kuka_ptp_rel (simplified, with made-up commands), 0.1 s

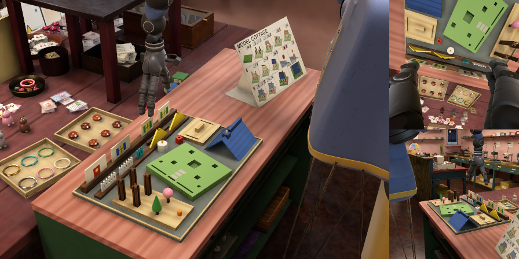R joints 114 20 -120 111 -63 13 88, 693 -27 245, 0 0 -100, 0 100 0, 152, tips 0 -92 177, 15 90 178, -15 90 178. Torso joints 830. Camera 96 1303 1107, 27 -78 -57, -94 -33 0

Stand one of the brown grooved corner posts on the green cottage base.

PTP_REL {A1 -0.06, A2 -0.58, A3 0.28, A4 -0.18, A5 -0.03, A6 0.17, A7 -0.52}
GRIP(151.6)
SET_thumb({thumb_x 0.0, thumb_y 6.9, thumb_z 0.0})
SET_index({index_x 0.0, index_y -5.9, index_z 0.0})
SET_middle({middle_x 0.0, middle_y -5.9, middle_z 0.0})
